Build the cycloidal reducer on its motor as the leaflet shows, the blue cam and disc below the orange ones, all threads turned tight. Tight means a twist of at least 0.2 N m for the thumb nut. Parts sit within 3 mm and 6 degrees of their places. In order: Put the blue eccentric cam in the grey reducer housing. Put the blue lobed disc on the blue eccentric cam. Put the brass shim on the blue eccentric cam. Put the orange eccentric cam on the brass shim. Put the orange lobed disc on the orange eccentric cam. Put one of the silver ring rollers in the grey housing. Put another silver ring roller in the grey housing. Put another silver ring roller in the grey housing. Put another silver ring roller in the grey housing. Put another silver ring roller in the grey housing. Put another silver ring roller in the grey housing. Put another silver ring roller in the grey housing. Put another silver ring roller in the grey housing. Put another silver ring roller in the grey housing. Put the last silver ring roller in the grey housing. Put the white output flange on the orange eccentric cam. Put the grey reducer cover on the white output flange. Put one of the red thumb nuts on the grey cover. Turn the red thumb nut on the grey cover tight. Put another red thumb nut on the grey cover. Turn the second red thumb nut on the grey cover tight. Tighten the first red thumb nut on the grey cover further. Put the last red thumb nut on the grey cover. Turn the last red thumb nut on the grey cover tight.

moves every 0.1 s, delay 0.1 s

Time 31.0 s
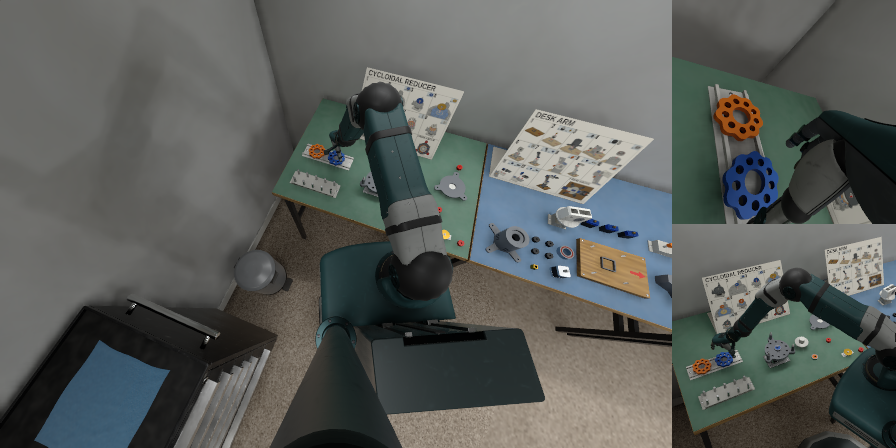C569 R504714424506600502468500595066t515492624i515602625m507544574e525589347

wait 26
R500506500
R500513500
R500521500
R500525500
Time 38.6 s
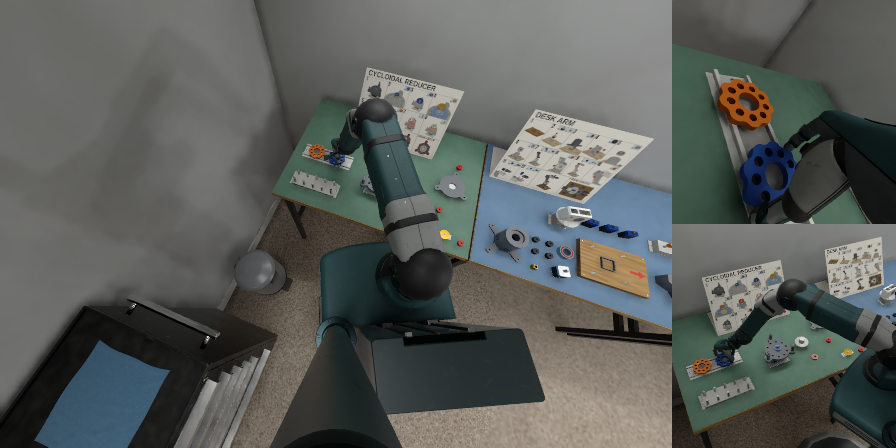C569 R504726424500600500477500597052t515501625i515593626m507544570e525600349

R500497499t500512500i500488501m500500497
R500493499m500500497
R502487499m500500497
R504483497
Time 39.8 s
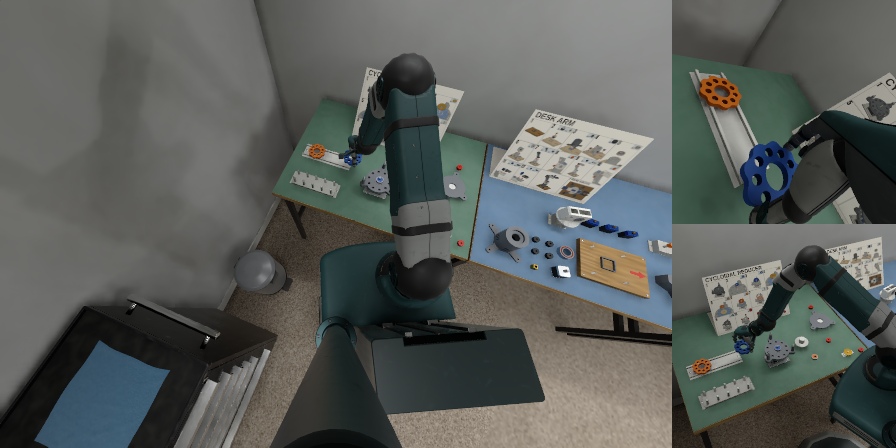C569 R524703407500600501488499599052t515502624i515593626m507545563e535571341

R543480465499509500500
R545489463499509500500
R544502464499509499500
R540512467499509499500
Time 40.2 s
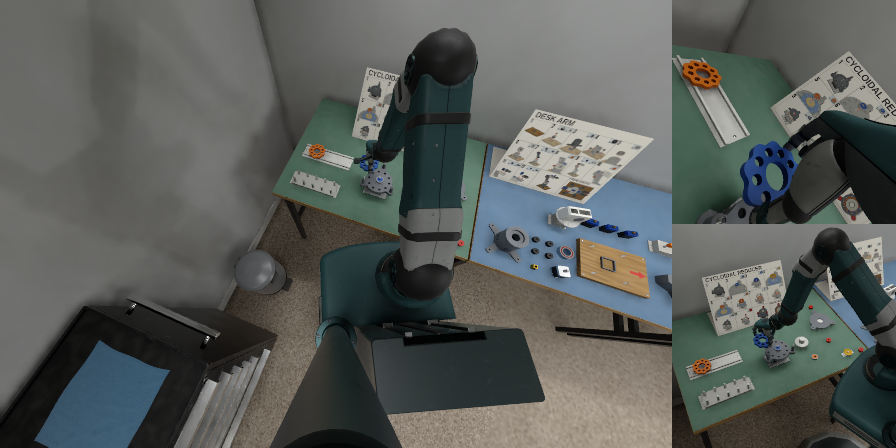C569 R540695392500600500500500600052t515502624i515593626m507545563e544559334

R528518478499507500500
R515520489
R506514496
R502506499
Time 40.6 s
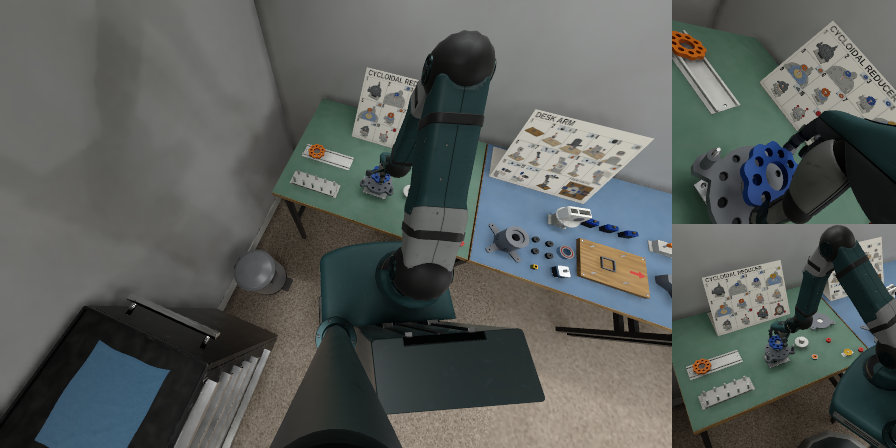C569 R551701383500600500509500600052t515502624i515593626m507545563e550562336

Rt501512501
hold
hold
R500502500
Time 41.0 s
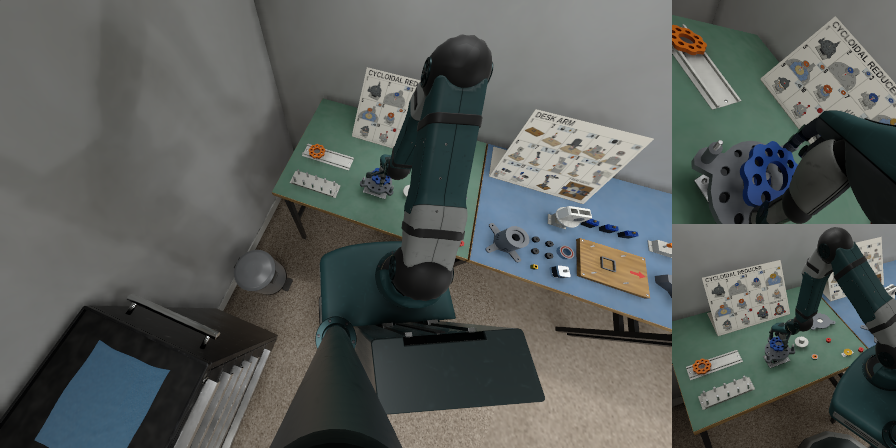C569 R552703383500600499509501600052t515502625i515593626m507545563e551563337

R500504500
R500506501500501500500
R500506501500501501500
R500506501
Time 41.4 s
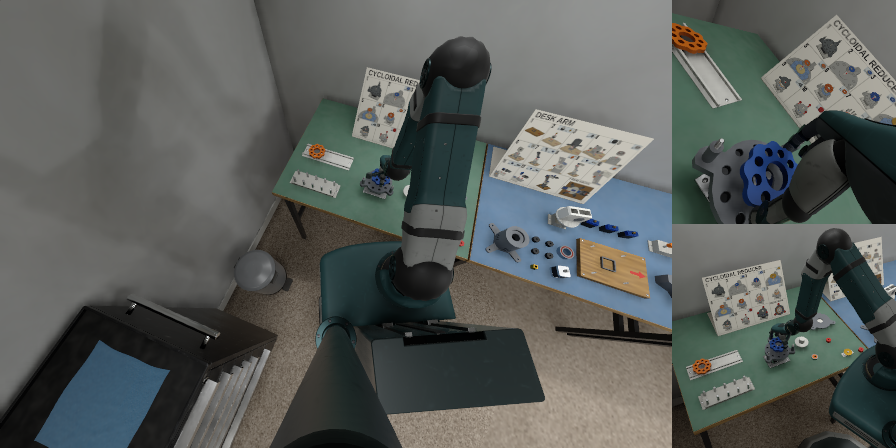C569 R552704383500600499510501600052t515502625i515593626m507545563e551565338

R500506501
R500506500500501500500
R500506500
R501505500
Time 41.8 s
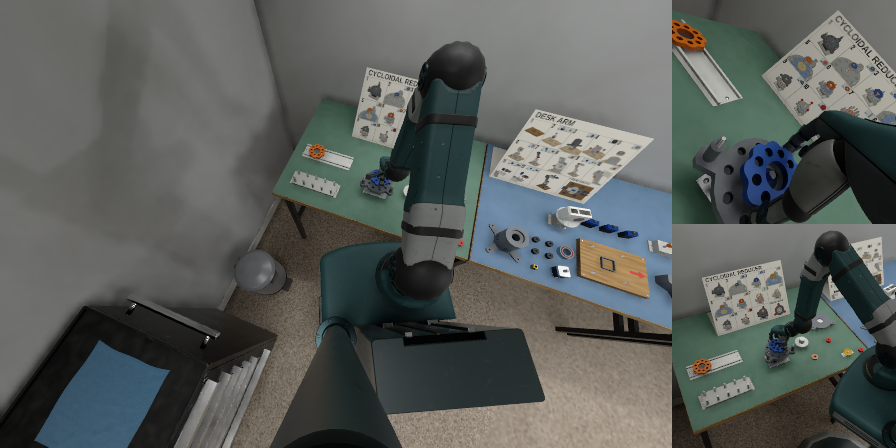C569 R552707383499600499511501599052t515502625i515593626m507545563e551567339

R500504500
R500503500
R500504500
R500505500
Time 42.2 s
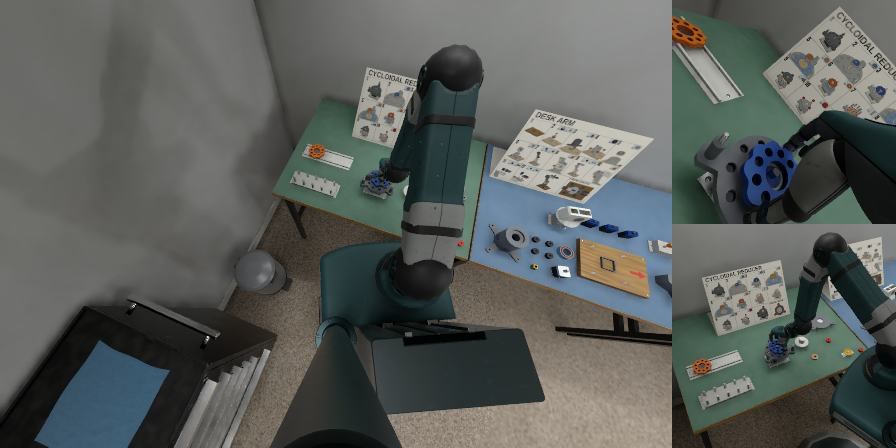C569 R552708383499600499511501599052t515502625i515593626m507545563e551569340

R500505500
R500505500
R500504500
hold
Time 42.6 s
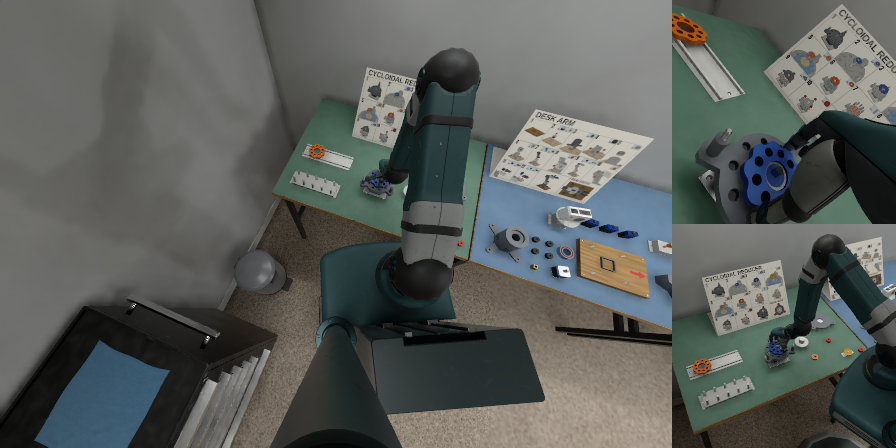C569 R552710383499600499511501599052t515502625i515593626m507545563e552570341

hold
R500500500500500500500t501510501i500491501
Rt500504500i500496500
Rt500499500i500501500
Rt500497500i500503500
Rt500495500i500505500
Rt500490499i500508499m500499504
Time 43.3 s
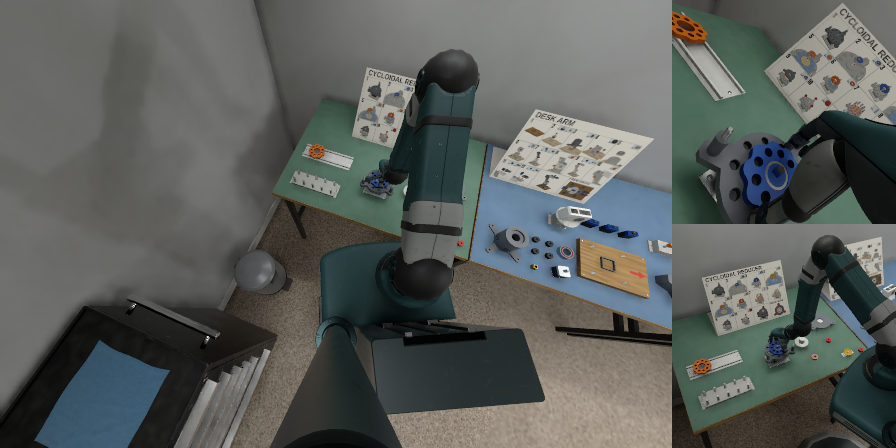C569 R552711383499600499511501599056t515499625i515596626m507545563e552571342

Rt500492499m500499507
Rm500498507
Rm500500506
Rm500500504
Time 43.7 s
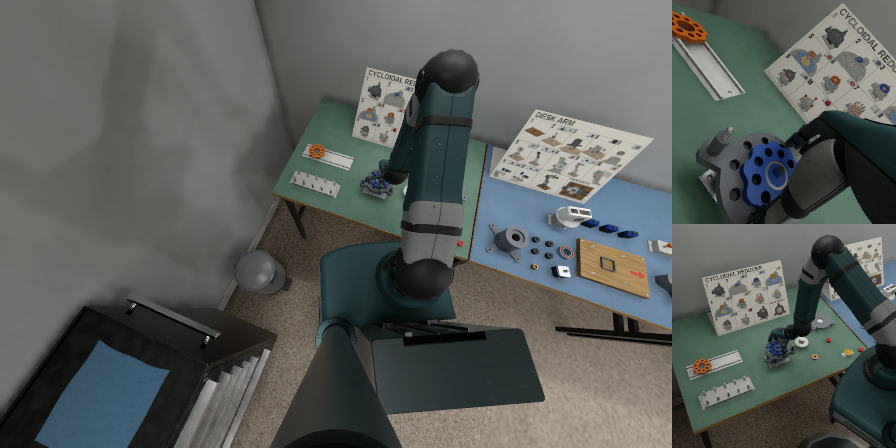C569 R552711383499600499511501599067t515491624i515603624m507543570e552571342

Rm500501503
hold
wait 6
R500500501
hold
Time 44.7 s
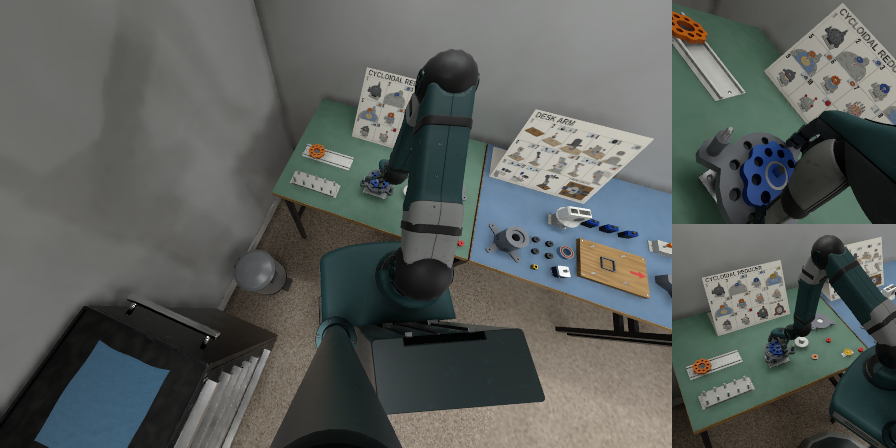C569 R552711383499600499511501599068t515491624i515603624m507544574e552571342

R500499500
R500496500
R500493500
R500489500
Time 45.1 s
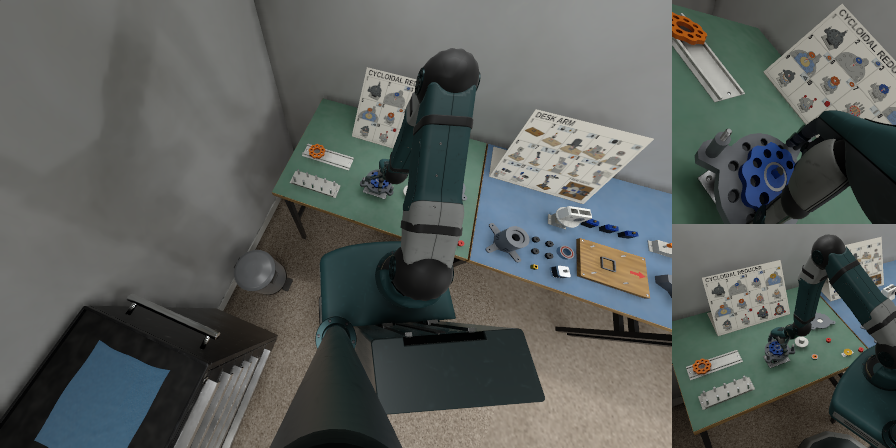C569 R552710383499600499511501599068t515491624i515603624m507544574e552570341

R500485500
R500477500
R500471500
R500473500
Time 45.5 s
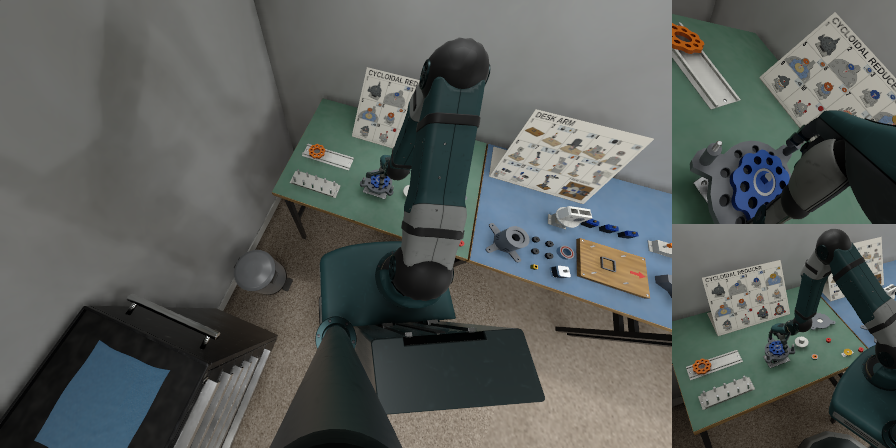C569 R552703383499600500511501599068t515491624i515603624m507544574e551565338

R500480500
R500489500
hold
hold
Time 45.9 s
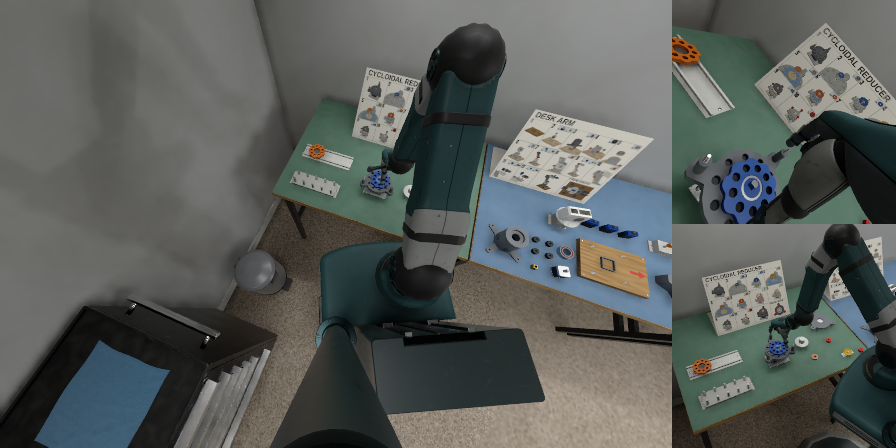C569 R552695383499600499511501599068t515491624i515603624m507544574e551558333

hold
hold
Rt500499500i500501500
Rt500498500i500502500
Rt500498499i500502499
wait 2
Rt500499500
